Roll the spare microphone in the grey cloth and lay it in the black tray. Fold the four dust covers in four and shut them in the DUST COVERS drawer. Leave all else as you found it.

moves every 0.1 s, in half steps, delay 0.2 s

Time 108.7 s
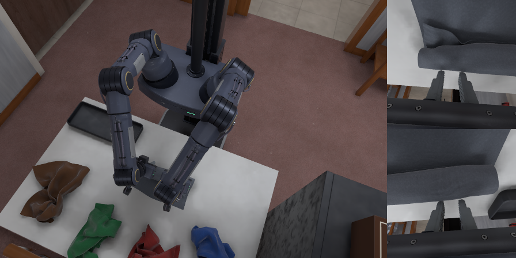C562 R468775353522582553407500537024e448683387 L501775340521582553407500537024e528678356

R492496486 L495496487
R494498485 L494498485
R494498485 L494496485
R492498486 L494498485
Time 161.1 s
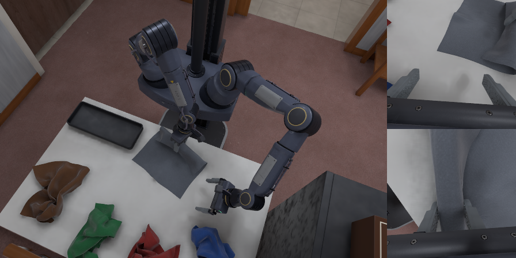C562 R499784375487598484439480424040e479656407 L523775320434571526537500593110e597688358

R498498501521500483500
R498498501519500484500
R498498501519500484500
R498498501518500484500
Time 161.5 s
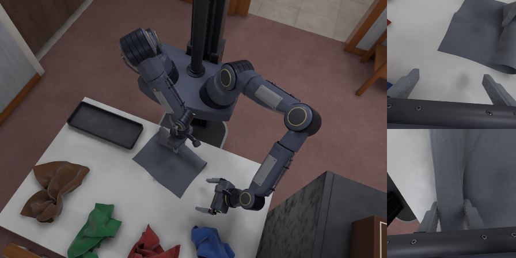C562 R498784375498600498438497422040e463660400 L523775320434571526537500593110e597688358

R498498501518500484500
R498498501518500484500
R498500501518500486500
R498500501518500486500
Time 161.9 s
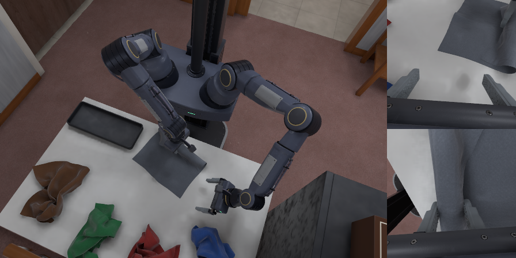C562 R498784374509599511438514423040e451666396 L523775320434571526537500593110e597688358

R498500501518500484500
R498500501516500485500
R499498503512500491500
hold
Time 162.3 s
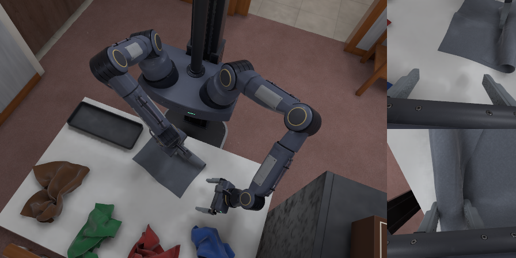C562 R498784374519595523441530425040e442673394 L523775320434571526537500593110e597688358

hold
hold
hold
R498498501500500500511
R498496501
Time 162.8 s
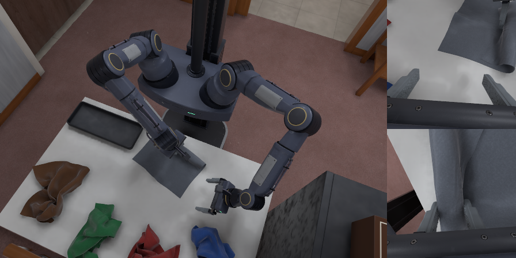C562 R498783374520595526441533426040e441674393 L523775320434571526537500593110e597688358

R498492501
R498480501503500497500
R498470501506500493500
R496466500508500493500
R497464499508500493500
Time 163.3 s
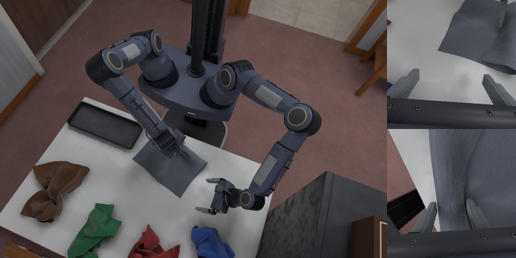C562 R498780374522594528442535427051e439673394 L523775320434571526537500593110e597688358

R498462501508500493500
R498464501508500493500
R496478501507500495500
hold
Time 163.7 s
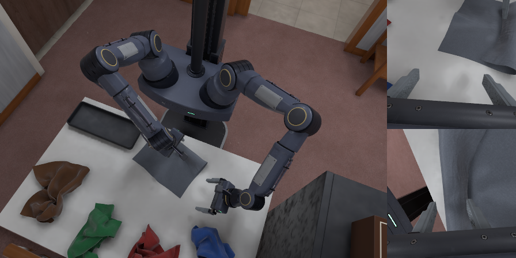C562 R497773373527591533444542429051e435672396 L523775320434571526537500593110e597688358

hold
hold
R511498511509496494483
R521498520518494486466
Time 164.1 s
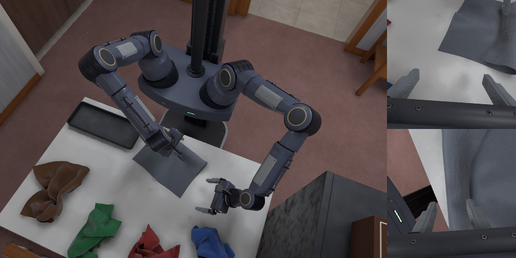C562 R497772373528590534444544430051e434673396 L523775320434571526537500593110e597688358

R525500525525494482500
R523502525526496479460
R521504526525496482465
R519504527523494482500
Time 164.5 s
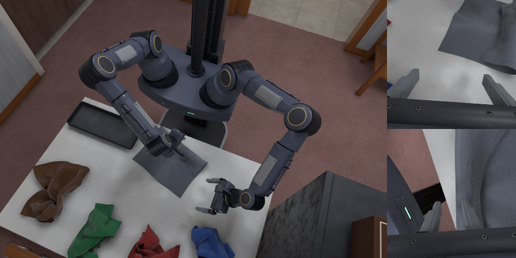C562 R502772377535580548452560436020e433681392 L523775320434571526537500593110e597688358

R518510525515496488500
R516520524
R517530526
R517536528
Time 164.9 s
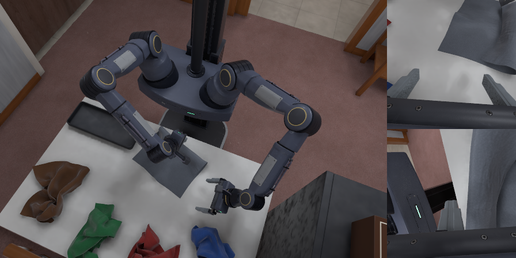C562 R506774382541571558460571442000e432688389 L523775320434571526537500593110e597688358

R514536525
R511534522
R507528519
R505518513
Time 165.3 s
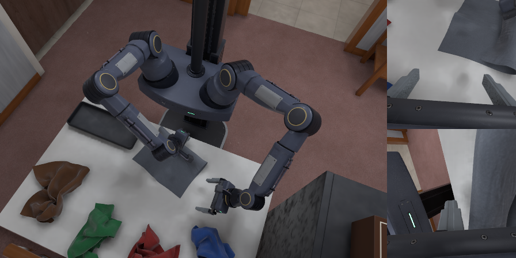C562 R509782386540571558460571442000e434692387 L523775320434571526537500593110e597688358

R501508504
R496502495
R490500491
R489500487
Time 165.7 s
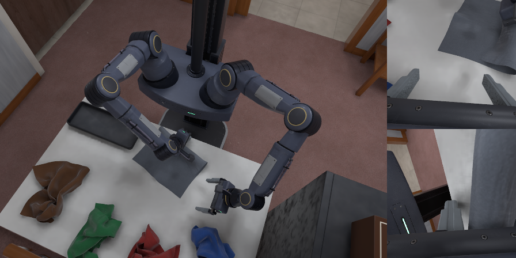C562 R509784387540571558460571442000e434693386 L523775320434571526537500593110e597688358

R489498487
R488494485
R488492485
R487490484e492506501
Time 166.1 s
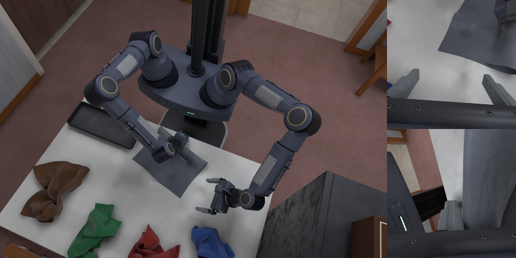C562 R507784384541571558460571442000e434694386 L523775320434571526537500593110e597688358

R487488484
R485490484
R491492493
hold
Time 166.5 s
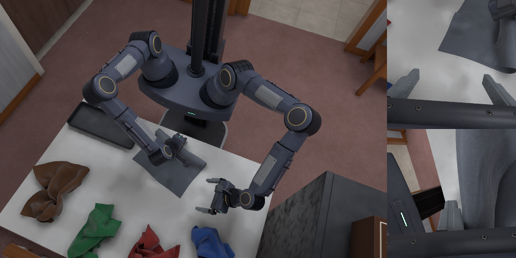C562 R505782381541571558459571442000e432694387 L523775320434571526537500593110e597688358

hold
hold
R493496494
R489492487
R487490484
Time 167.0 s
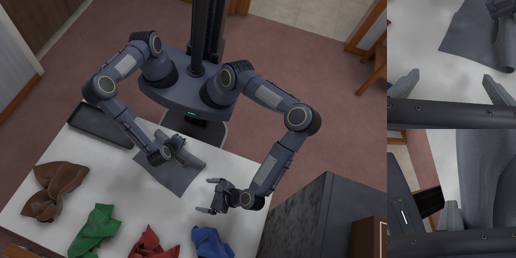C562 R504782380541571558459571442000e432694387 L523775320434571526537500593110e597688358

R487492484
R487492484
R485494484
R485494484
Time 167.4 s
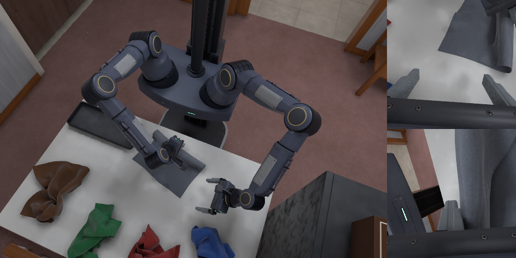C562 R502780376541571558460571442000e431694387 L523775320434571526537500593110e597688358

R487494484
R488492485
R489492487
R488492485
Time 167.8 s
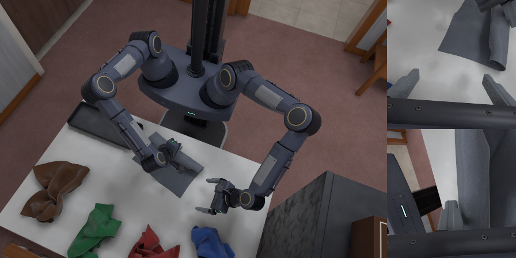C562 R499779373541571558459571442000e431694387 L523775320434571526537500593110e597688358

R489492487
R489492487
R489494489
R489494489
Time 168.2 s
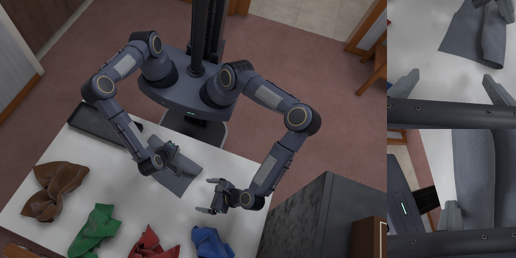C562 R497778369541571558459571442000e431694387 L523775320434571526537500593110e597688358

R492494490
R492494490
R493496492
R492496490
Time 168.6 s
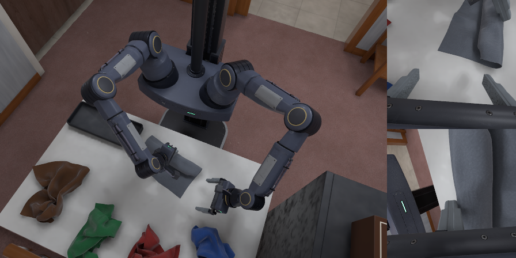C562 R495776367541571558460571442000e431694387 L523775320434571526537500593110e597688358

R490496491
R490496491
R490498491
R492500490
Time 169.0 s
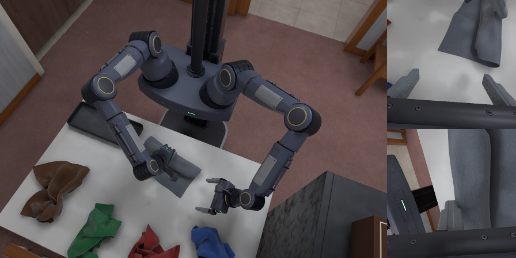C562 R493776365541571558460571442000e431695387 L523775320434571526537500593110e597688358

R492500490
R490500491
R491502493
R492502497
